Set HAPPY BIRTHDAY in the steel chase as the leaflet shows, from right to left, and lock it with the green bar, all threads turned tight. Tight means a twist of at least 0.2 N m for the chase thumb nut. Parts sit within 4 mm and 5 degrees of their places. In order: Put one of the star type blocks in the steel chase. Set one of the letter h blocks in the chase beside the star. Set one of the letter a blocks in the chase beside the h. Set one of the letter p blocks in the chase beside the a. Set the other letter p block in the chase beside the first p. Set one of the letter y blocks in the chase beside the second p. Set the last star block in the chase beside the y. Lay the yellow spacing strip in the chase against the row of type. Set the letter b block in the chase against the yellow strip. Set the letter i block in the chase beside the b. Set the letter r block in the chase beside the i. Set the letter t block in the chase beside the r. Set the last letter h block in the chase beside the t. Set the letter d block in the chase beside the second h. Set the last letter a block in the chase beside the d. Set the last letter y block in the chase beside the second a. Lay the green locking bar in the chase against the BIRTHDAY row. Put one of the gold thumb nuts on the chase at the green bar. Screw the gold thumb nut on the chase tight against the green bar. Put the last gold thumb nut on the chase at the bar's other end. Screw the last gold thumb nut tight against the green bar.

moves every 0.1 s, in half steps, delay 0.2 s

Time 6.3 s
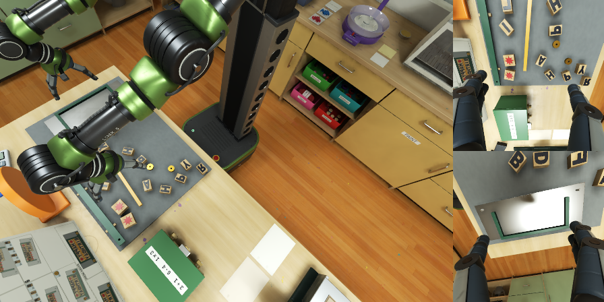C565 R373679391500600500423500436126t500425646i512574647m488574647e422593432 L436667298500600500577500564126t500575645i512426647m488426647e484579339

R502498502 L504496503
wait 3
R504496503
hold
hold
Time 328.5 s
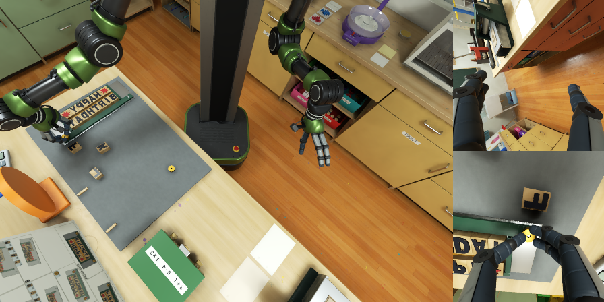C565 R358709353498600497455496411007t500488643i512510645m488514643e415629392 L594676329516562423489579561126t500575645i512426647m488426647e570650443

R499498504502400500500t500495501m500511504
R500498502502382500500t500499500m500513505
R502496502500370502500m500503501
R502496504500366502500m500498500
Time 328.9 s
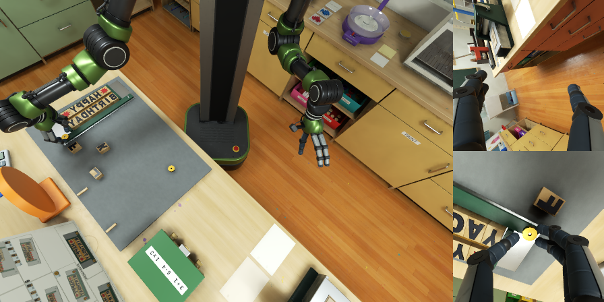C565 R357709354500600496494496400028t500476646i512522646m488521646e420633394 L593676329516562423489579561126t500575645i512426647m488426647e570650443

R502498504500366502500m500497499
R500498502500366502500
R500498502500366502500
R500500502498368502500
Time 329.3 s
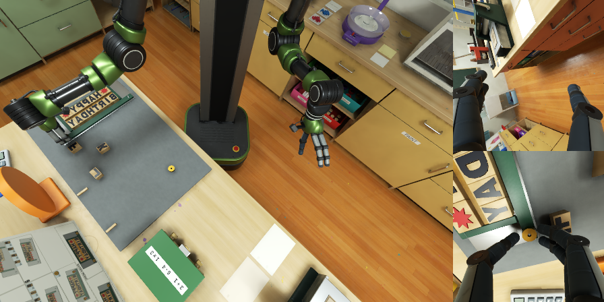C565 R357709354503600498566496425029t500477645i512522646m488523647e430641400 L593676329516562423489579561126t500575645i512426647m488426647e570650443

R500502502498380502500
R500506502498396502500
R502510500498420502500
R500512502498444502500
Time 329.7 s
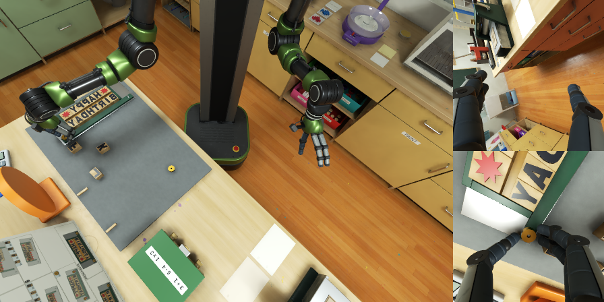C565 R357709354504600500600496494029t500477645i512522646m488522647e438645409 L593676329516562423489579561126t500575645i512426647m488426647e570650443

R502510502498468502500
R500504502
R502502502498496500500
hold
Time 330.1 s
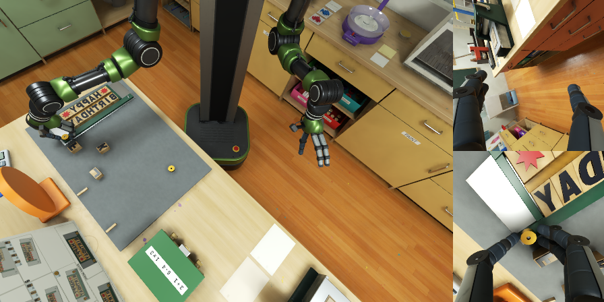C565 R357711354502600501594497533029t500477645i512522646m488522647e440647412 L593676329516562423489579561126t500575645i512426647m488426647e570650443

hold
R500500502t500504500i500497501m500495500
R498498500t500505500i500496501
R498498500500502500500i500496500m500495500
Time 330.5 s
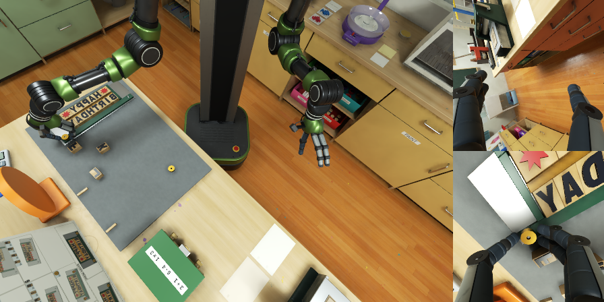C565 R357711354502600501594498535029t500477645i512522646m488522647e440647412 L593676329516562423489579561126t500575645i512426647m488426647e570650443

R500498502500504500500t500505500i500494500m500494500
R500498502500510500500t500502500i500494500m500499500
R500498502500520500500t500499500i500495500
R502500502500556500500t500499500i500494500
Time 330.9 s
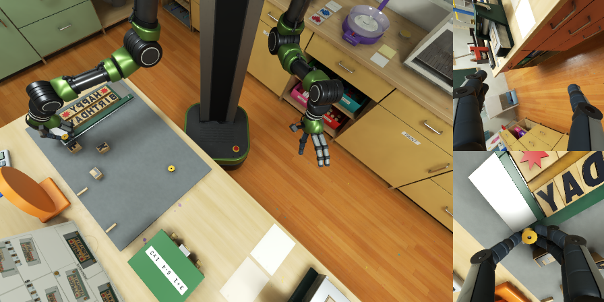C565 R357711354502600501594497534019t500481646i512518647m488518647e440647412 L593676329516562423489579561126t500575645i512426647m488426647e570650443

R502500504500592500500t500504499i500498499m500495499
R500500502500618500500t500508498i500497498m500493498
R500498502500628500500t500511496i500496498m500491497
R500498502500632500500i500495498
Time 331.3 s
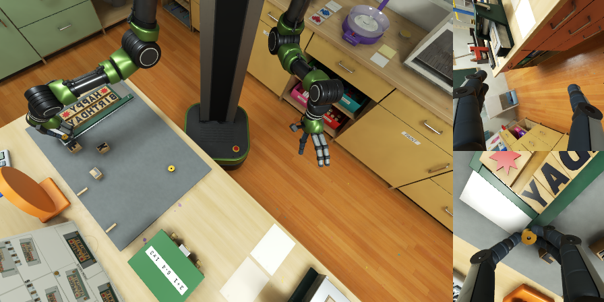C565 R357711354503600500600497508018t500481646i512513647m488518647e439646410 L593676329516562423489579561126t500575645i512426647m488426647e570650443

R500498502500632502500
R500498502502632500500t500508497
R500496502502632500500
R500496502502632500500
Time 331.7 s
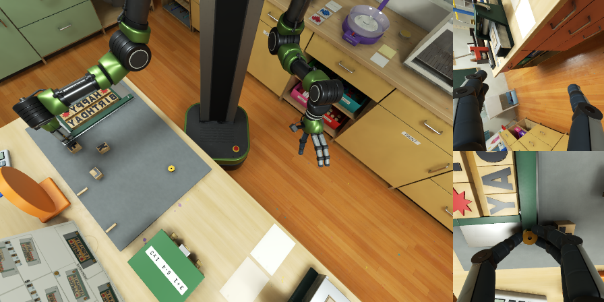C565 R357711354502600497570496429015t500483645i512514646m488517647e432642402 L593676329516562423489579561126t500575645i512426647m488426647e570650443

R500496502502632500500
R500496502502632498500
R502496504502626498500
R506498503501588496500
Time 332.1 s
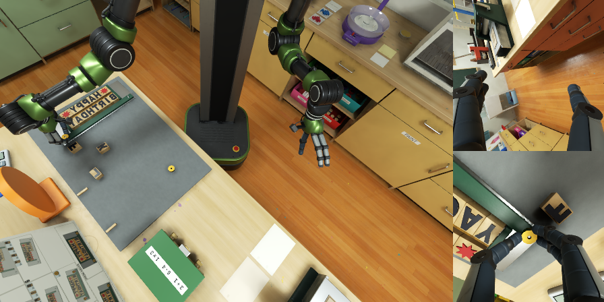C565 R357711354499600496500496400018t500481645i512515646m488517647e422635394 L593676329516562423489579561126t500575645i512426647m488426647e570650443

R510498503501546496500
hold
hold
hold
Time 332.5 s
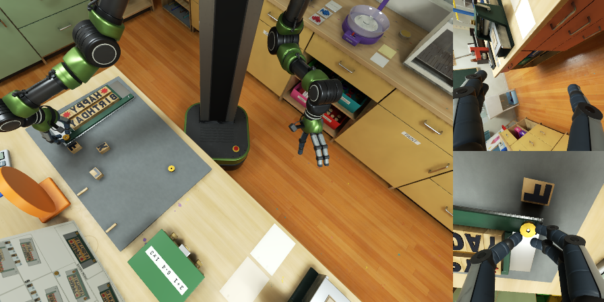C565 R356711355498600498454497411015t500482645i512518647m488509644e414629392 L593676329516562423489579561126t500575645i512426647m488426647e570650443

hold
hold
R502498502500500500500
hold
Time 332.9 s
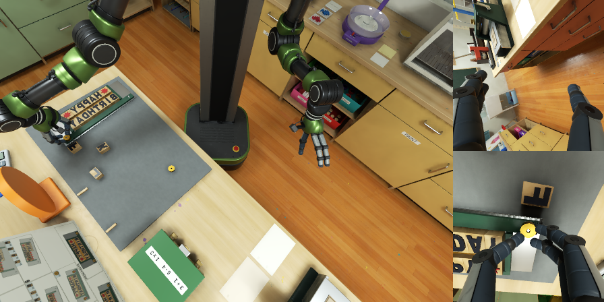C565 R357711354498600498453497412012t500485644i512519647m488509644e414628391 L593676329516562423489579561126t500575645i512426647m488426647e570650443

hold
hold
R502498502500500500500
hold
hold
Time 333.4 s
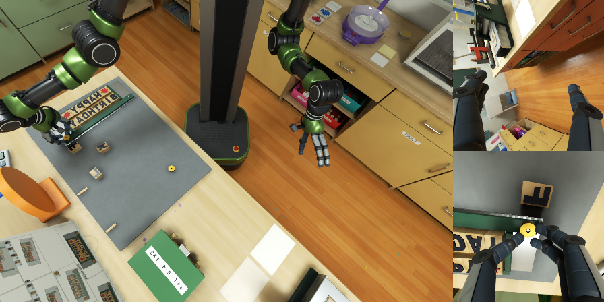C565 R356711354498600498453497412012t500485644i512518647m488509644e414628391 L593676329516562423489579561126t500575645i512426647m488426647e570650443

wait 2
R504498501t500503499i500495499
R506498501498496498500t500499500i500501500
R506490501498486498500t500498500i500502500m500502500
R506484501500470498500t500497500i500503500m500503500
R504480501500448500500t500496500i500503499m500505500
R502482502500426500500i500503499m500505500
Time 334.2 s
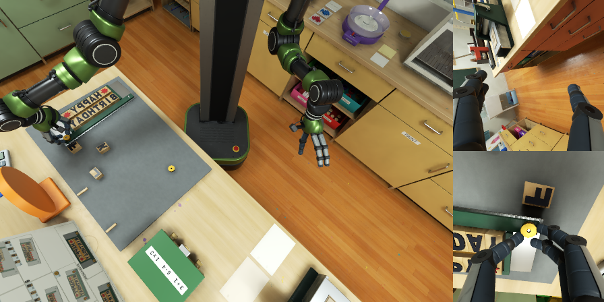C565 R357710354499600497457497410015t500483644i512521648m488510644e414629392 L593676329516562423489579561126t500575645i512426647m488426647e570650443

R500488502500404502500t500497500i500501500m500507501
R500494502500386502500t500497501m500507502
R501498504500376502500i500499500m500506502
R500498502500372502500
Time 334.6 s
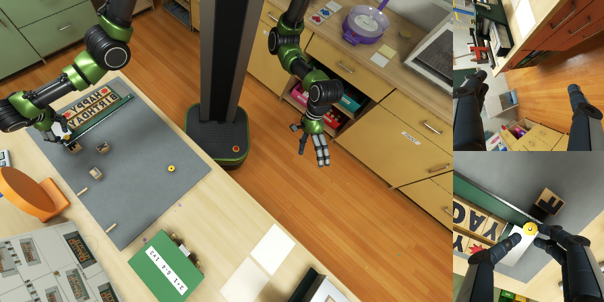C565 R357708354500600497501497400023t500480644i512524647m488516645e420633393 L593676329516562423489579561126t500575645i512426647m488426647e570650443

R500498502500370502500t500499500
R502498502500370502500t500499500m500502500
R502498502500370502500i500499500
R502498502498374502500
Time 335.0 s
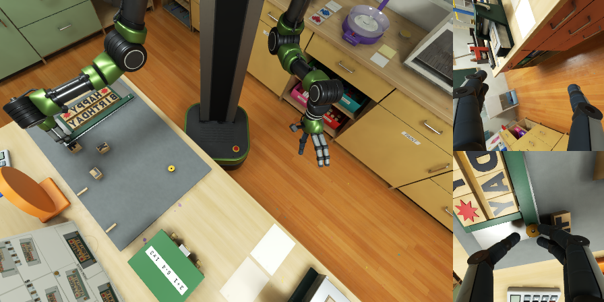C565 R356708354503600498570496429027t500478645i512523647m488521646e430640400 L593676329516562423489579561126t500575645i512426647m488426647e570650443

R500502500498384502500
R500506500498400502500
R500510500498422502500
R500512502498446502500
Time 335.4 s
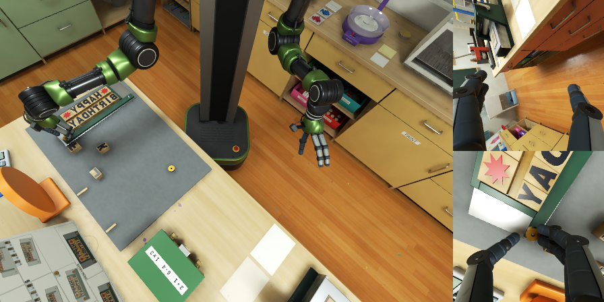C565 R357708354503600500600497495028t500477645i512522647m488522646e437645408 L593676329516562423489579561126t500575645i512426647m488426647e570650443

R500508502498468502500
hold
Rm500500501
hold
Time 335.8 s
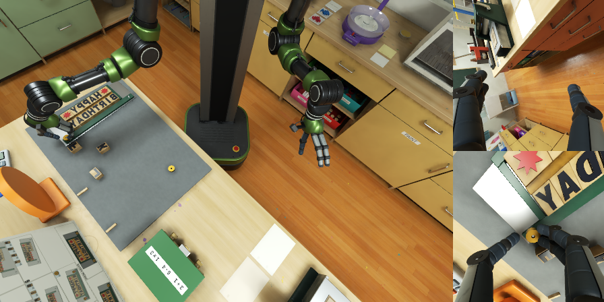C565 R356709353502600500596498527028t500477645i512522647m488522646e439646412 L593676329516562423489579561126t500575645i512426647m488426647e570650443

Rm500500502
R503506506t500504500i500495499m500498501
R508510503502502498500i500494500m500497501
R512512502t500504500m500496501
Rt500504500i500495500m500496501
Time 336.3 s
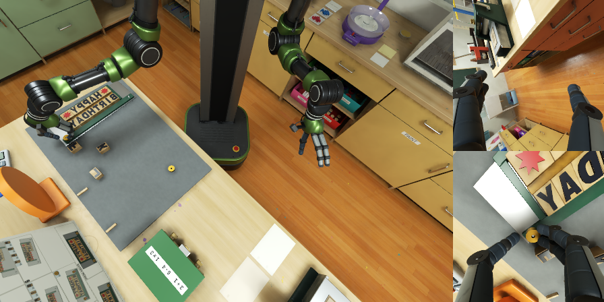C565 R357709353502600500596498528027t500478645i512521647m488522646e440647412 L593676329516562423489579561126t500575645i512426647m488426647e570650443

R508510501500504500500t500504500i500495500m500497501
R504506501500510500500t500504500i500495500m500501500
R502504504500522500500t500501500i500499500m500498500
R502502504500554500500t500504498i500497498m500495498
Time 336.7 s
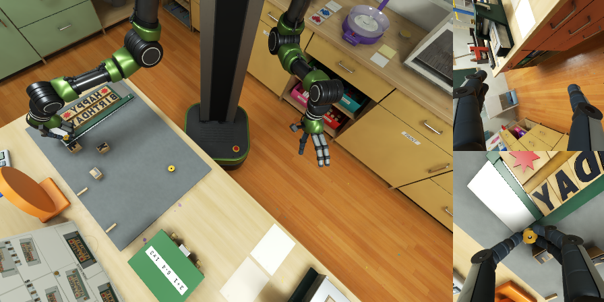C565 R358710353503600500596497527017t500483645i512515647m488519647e440647412 L593676329516562423489579561126t500575645i512426647m488426647e570650443

R502502504502590498500t500507497i500495498m500492498
R502500504502614500500t500509497i500495498
R501500504502624500500m500493498
R501500504502626502500t500508497
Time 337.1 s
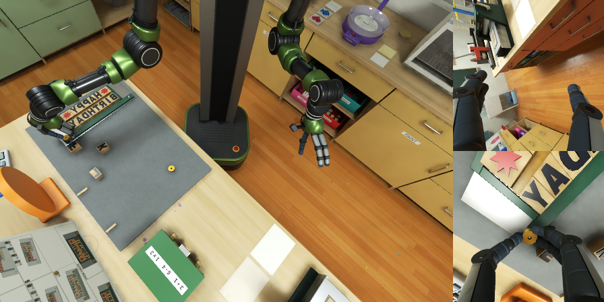C565 R358711354503600500600497508016t500483645i512513646m488519647e439646410 L593676329516562423489579561126t500575645i512426647m488426647e570650443

R500500502502628500500
R500498502502628500500
R500498502502626500500
R500498502502626500500
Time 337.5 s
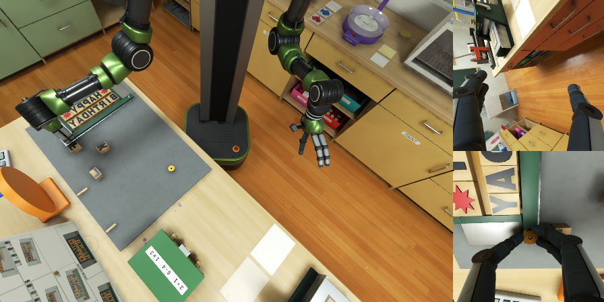C565 R358711354502600498574497433015t500484645i512514646m488519647e432642402 L593676329516562423489579561126t500575645i512426647m488426647e570650443

R500498502502626500500
R498498502500628500500
R499498504500620498500
R499498504502586498500
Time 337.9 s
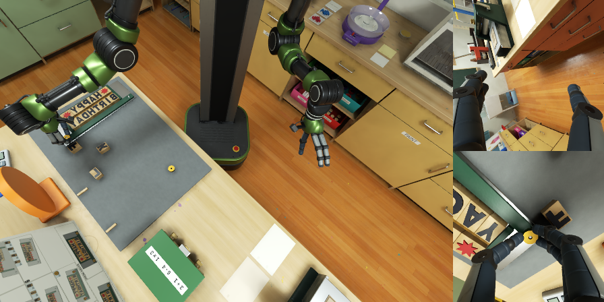C565 R359711354500600497508497400015t500484645i512514646m488518647e423635394 L593676329516562423489579561126t500575645i512426647m488426647e570650443

hold
hold
hold
hold
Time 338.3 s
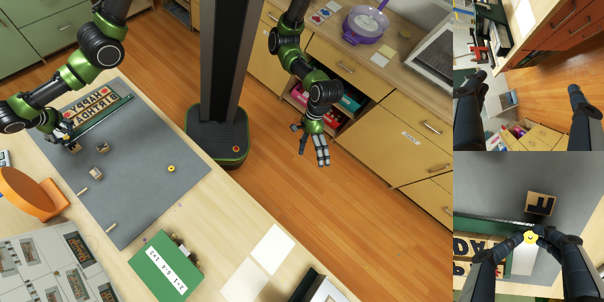C565 R359711354499600498455498411015t500484645i512514646m488518647e416630392 L593676329516562423489579561126t500575645i512426647m488426647e570650443

R500498502
hold
hold
hold
R499498504t500505498
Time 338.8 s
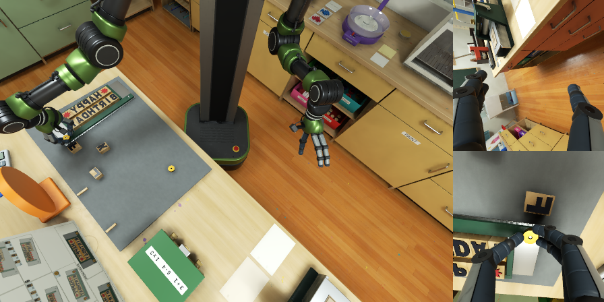C565 R359711354499600498454498411015t500484645i512514646m488518647e415629391 L593676329516562423489579561126t500575645i512426647m488426647e570650443

R497498506498498502500t500502499i500498499m500497499
R497492506495488505500t500499500i500501500m500501500
R497484506493472509500t500498500i500502500m500502500
R497480506499448504500t500497500i500503500m500503500
R499482504504426498500t500496500i500502500m500504500
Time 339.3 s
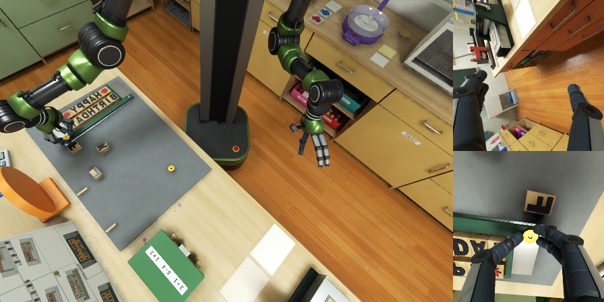C565 R359711354498600497457496410018t500483645i512516647m488519647e416630392 L593676329516562423489579561126t500575645i512426647m488426647e570650443

R500490502505404495500t500497500i500503500m500502500
R500494498504386498500t500497500i500504500
R502498500502376500500t500498501
R502498502500372502500
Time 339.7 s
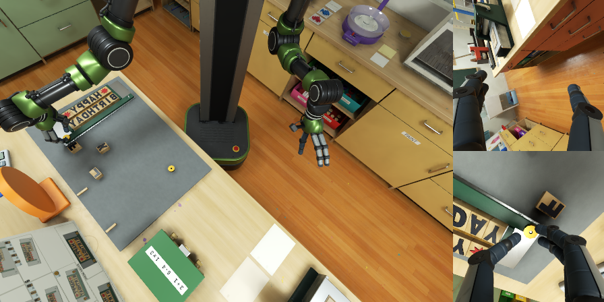C565 R358708354500600496501496400025t500479645i512519647m488522647e421634394 L593676329516562423489579561126t500575645i512426647m488426647e570650443

R502498504500370502500
R502498502500370502500
R502498502500370502500
R500498500498374502500
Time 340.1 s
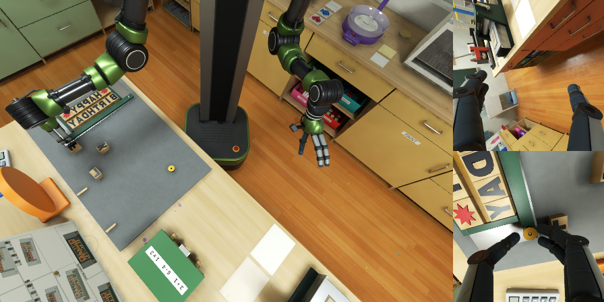C565 R358708354503600498570496429028t500477646i512522647m488522647e430641400 L593676329516562423489579561126t500575645i512426647m488426647e570650443

R500502500498384502500
R500506500498400502500
R500510502498422502500
R500512502498446502500
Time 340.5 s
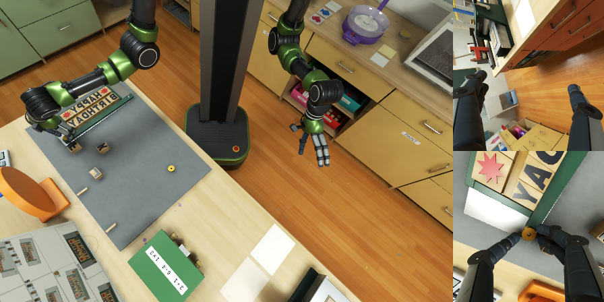C565 R358708354503600500600497495028t500477646i512522647m488522647e438645408 L593676329516562423489579561126t500575645i512426647m488426647e570650443

R500508502498468500500
R502504502
hold
hold
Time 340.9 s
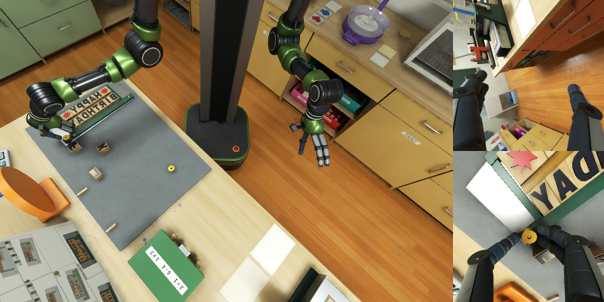C565 R358710354502600501597497525028t500477646i512522647m488522647e440647412 L593676329516562423489579561126t500575645i512426647m488426647e570650443

hold
Rt500505500i500495500m500496500
R500496500500502500500m500495500
Rt500505500i500495500m500495500
R502498500500504500500t500501500i500495500m500495500
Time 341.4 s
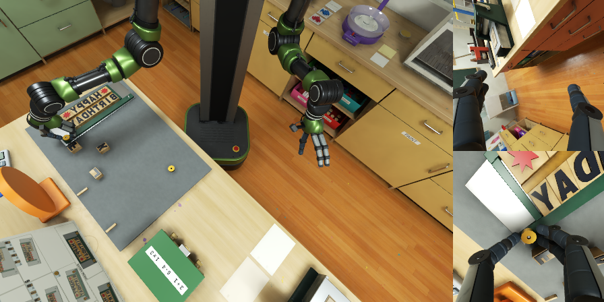C565 R358711354503600501596497527024t500480646i512520647m488521647e440647412 L593676329516562423489579561126t500575645i512426647m488426647e570650443

R502498502500508500500i500495500m500498500
R502498502500520500500i500495500m500500499
R502498502500552500500t500503499i500499499m500498499
R500498502500588500500t500507498i500498499m500495499
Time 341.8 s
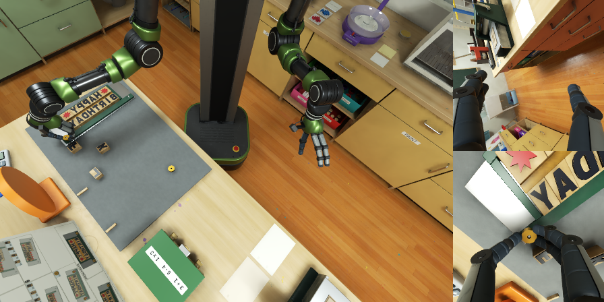C565 R358710353503600501597497524018t500481646i512515647m488518647e440647412 L593676329516562423489579561126t500575645i512426647m488426647e570650443

R500498502500614500500m500495499
R501498504500624500500t500508498i500497499
R502498504502626502500t500508497i500496498m500495498
R502498504502626500500t500508497i500495498m500494498
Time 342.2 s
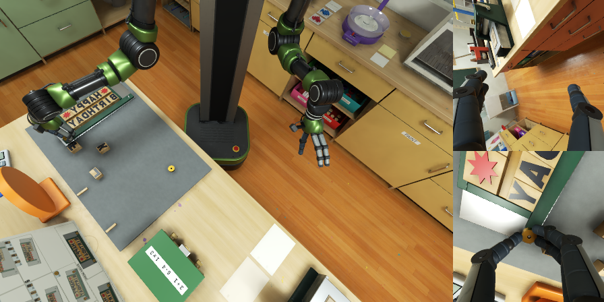C565 R358710354503600499596496473017t500482646i512514647m488517647e438645408 L593676329516562423489579561126t500575645i512426647m488426647e570650443

R502498502502626500500t500508497i500494498m500493498
R500498502502626500500m500492498
R500496502502626500500t500508497
R500496502502626498500
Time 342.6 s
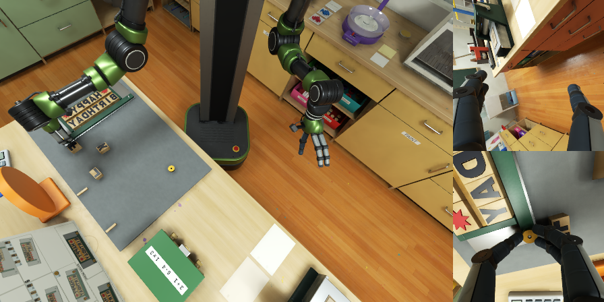C565 R358711354502600497560497420016t500483645i512514646m488517646e430640400 L593676329516562423489579561126t500575645i512426647m488426647e570650443

R500498502500626498500
R501498504500618498500
R501496504500584498500
hold
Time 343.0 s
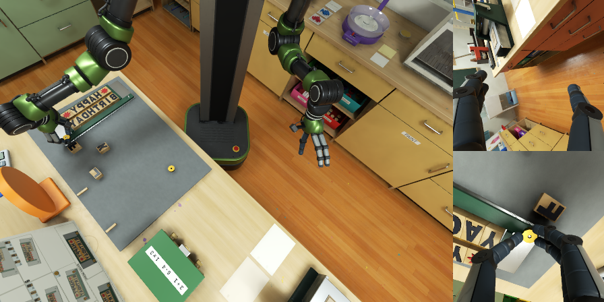C565 R359711353499600497480497402015t500483645i512514647m488516647e420633393 L593676329516562423489579561126t500575645i512426647m488426647e570650443

R501498504500516498500
Ri500492497m500492497
hold
hold
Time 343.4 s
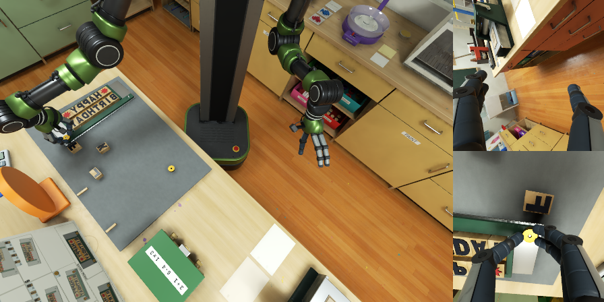C565 R359710353499600498453498412015t500484645i512515647m488516647e416630392 L593676329516562423489579561126t500575645i512426647m488426647e570650443

R502498502500500500500
hold
hold
hold
R501498504498498500500t500506499i500494498m500493498
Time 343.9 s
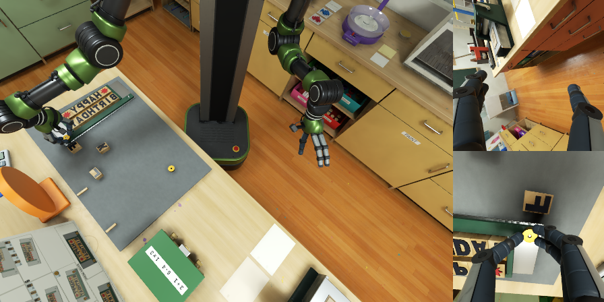C565 R359710353499600498453498412015t500484645i512515647m488516647e415629391 L593676329516562423489579561126t500575645i512426647m488426647e570650443

R499498504498496500500t500502499i500497499m500497499
R499492506495486505500t500499500i500501500m500501500
R501484506493474509500t500498500i500502500m500502500
R501482504497450504500t500497500i500503500m500503500
R500484502502426498500t500495500i500504500m500505500
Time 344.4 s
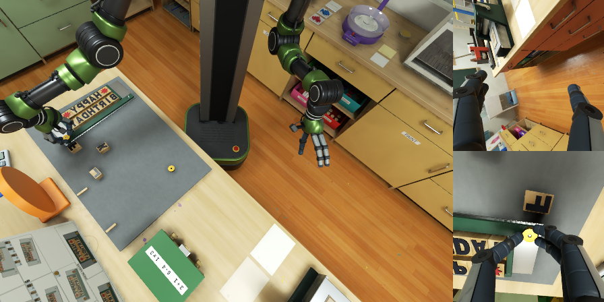C565 R359710354498600498455497411016t500483645i512516647m488517647e416630392 L593676329516562423489579561126t500575645i512426647m488426647e570650443

R500490500505402495500i500505500
R500494500504386498500
R502498500502376500500
R500498502500372500500
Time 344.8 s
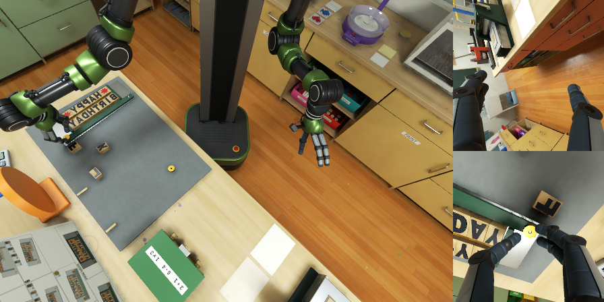C565 R358708354499600496492496400025t500479645i512520647m488521647e421634394 L593676329516562423489579561126t500575645i512426647m488426647e570650443

R500498502500370502500
R500498502500370502500
R502498502500372502500t500499501
R502498500498374502500
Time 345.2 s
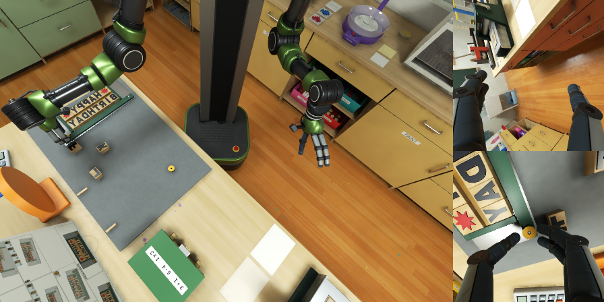C565 R358708354503600497562496422027t500478645i512522647m488522647e430640400 L593676329516562423489579561126t500575645i512426647m488426647e570650443

R500502500498384502500t500499500
R500506500498400502500
R500510502498424502500
R500512502498446502500
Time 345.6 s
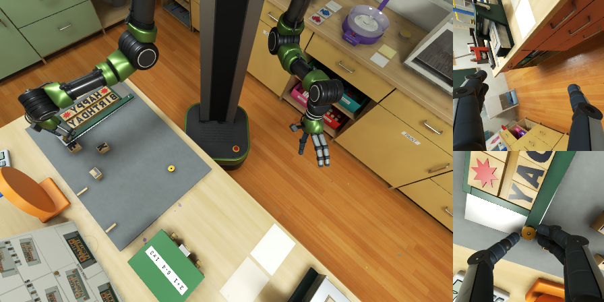C565 R358708353504600500599496486028t500477646i512522647m488522647e438645408 L593676329516562423489579561126t500575645i512426647m488426647e570650443

R502510502498468500500
hold
hold
hold
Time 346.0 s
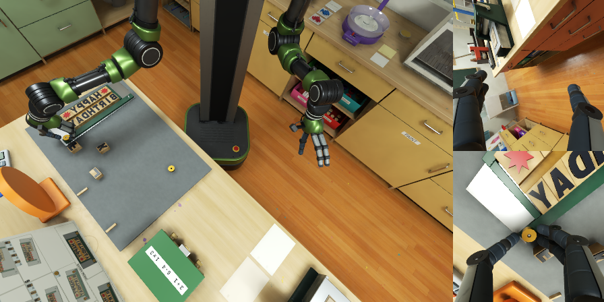C565 R358710353503600501597497524028t500477645i512522647m488522647e440647412 L593676329516562423489579561126t500575645i512426647m488426647e570650443

hold
Rt500505500i500494500m500495500
R500500502
Ri500494500m500495500
R500500502500502500500t500505500i500494500m500494500
